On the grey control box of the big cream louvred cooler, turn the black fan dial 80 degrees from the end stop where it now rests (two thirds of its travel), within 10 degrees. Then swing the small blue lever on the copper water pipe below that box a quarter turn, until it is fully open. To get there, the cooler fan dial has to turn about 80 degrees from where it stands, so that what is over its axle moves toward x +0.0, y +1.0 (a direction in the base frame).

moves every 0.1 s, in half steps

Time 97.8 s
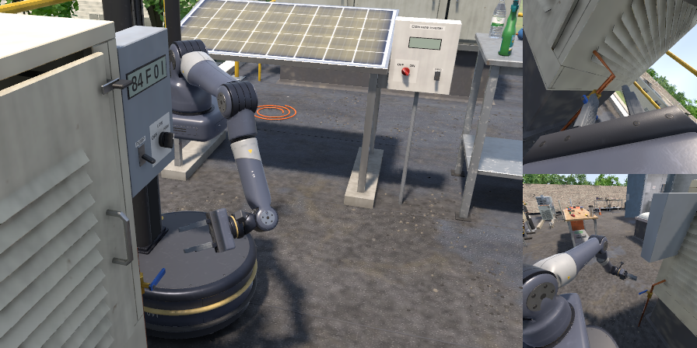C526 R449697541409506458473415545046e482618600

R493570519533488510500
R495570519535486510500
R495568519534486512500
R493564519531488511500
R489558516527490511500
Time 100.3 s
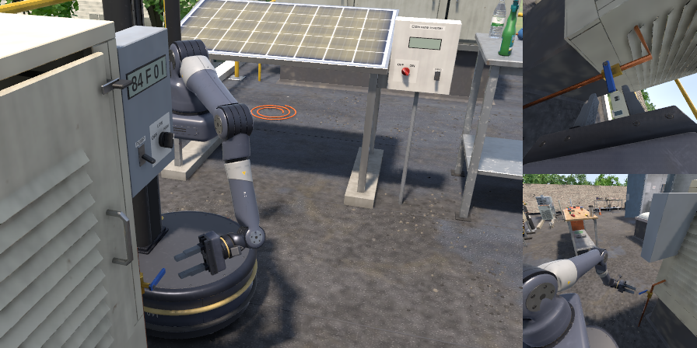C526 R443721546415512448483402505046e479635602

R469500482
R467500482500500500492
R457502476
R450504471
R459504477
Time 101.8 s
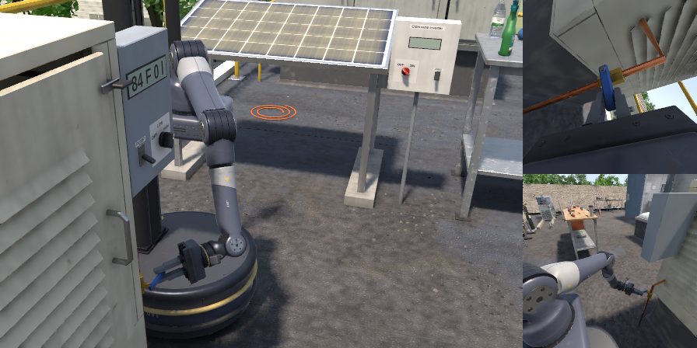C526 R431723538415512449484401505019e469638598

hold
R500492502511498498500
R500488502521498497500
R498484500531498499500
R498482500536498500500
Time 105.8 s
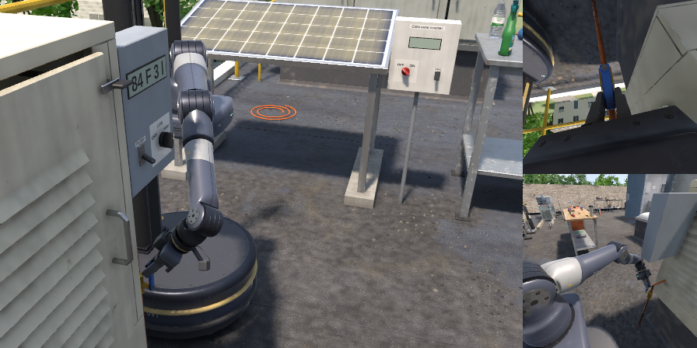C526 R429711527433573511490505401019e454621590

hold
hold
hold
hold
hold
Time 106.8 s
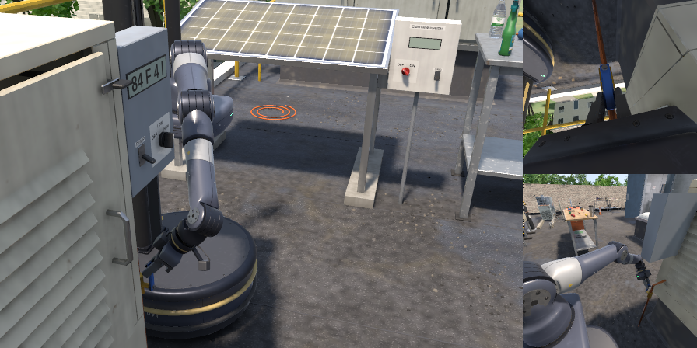C526 R429711527433573511490505401019e454621590

hold
hold
hold
hold
R488494490502496500518
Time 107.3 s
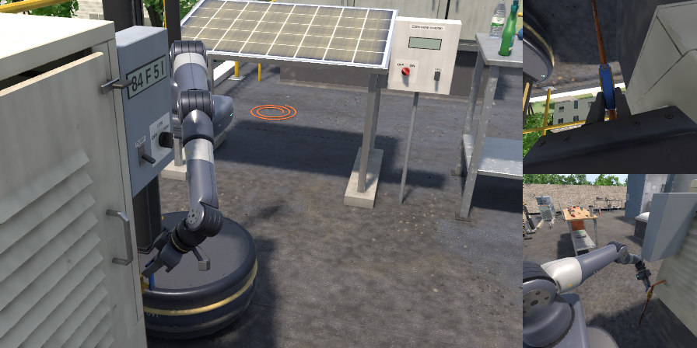C526 R429711527433573511490505401019e454621590

hold
hold
R496500501504498501500
R501500504502498500540
R512486500500500500540
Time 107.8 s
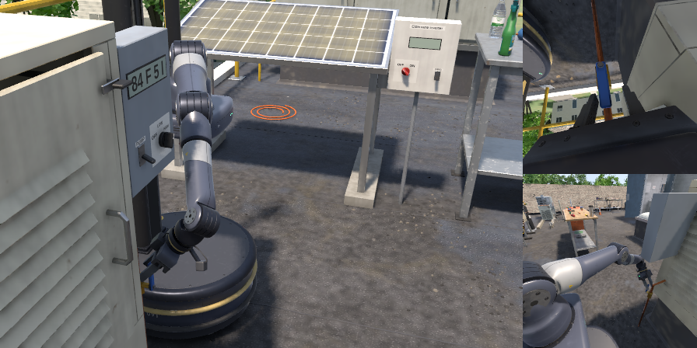C526 R427710526432573510491506401051e453622590

R529470497500500500534
R548448494
R562430492
R562428492
R552440495
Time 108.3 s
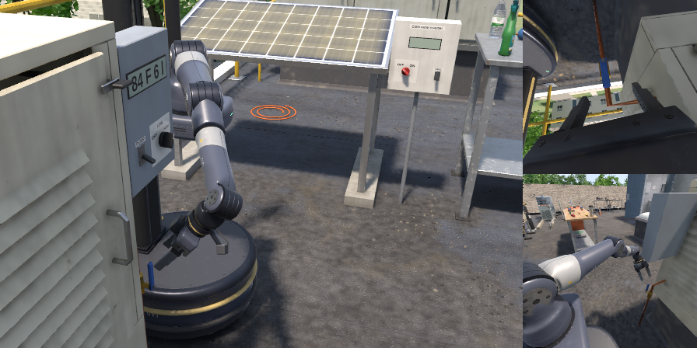C526 R441695524432573510491506401080e460616591

R531464497
hold
R502498502
hold
hold
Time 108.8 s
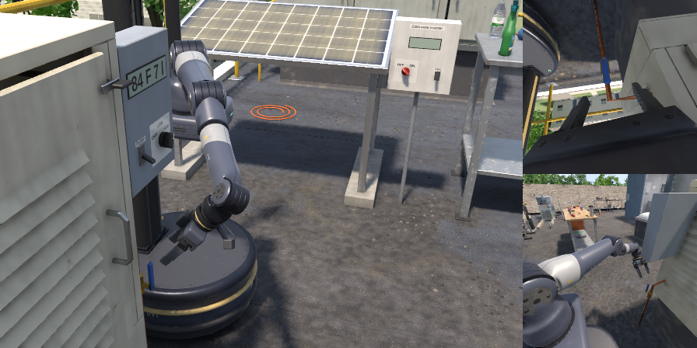C526 R444692523432573510491506401080e462615591

hold
hold
hold
hold
hold
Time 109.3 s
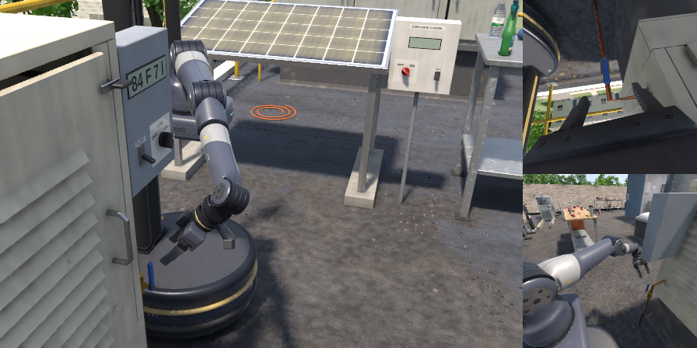C526 R444692523432573510491506401080e462615591

hold
hold
hold
hold
hold
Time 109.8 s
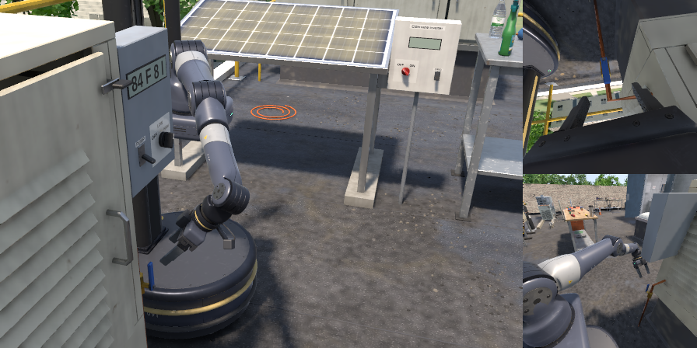C526 R444692523432573510491506401080e462615591

hold
hold
hold
hold
hold
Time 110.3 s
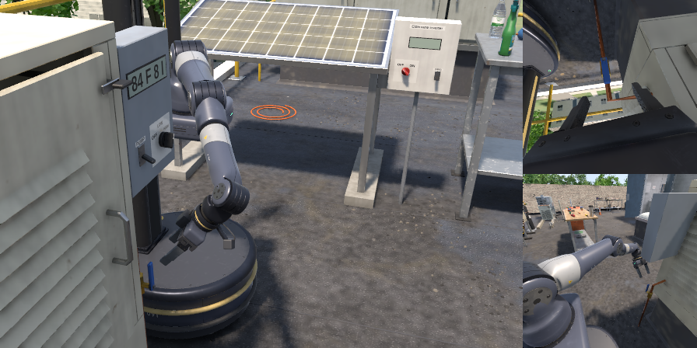C526 R444692523432573510491506401080e462615591

done
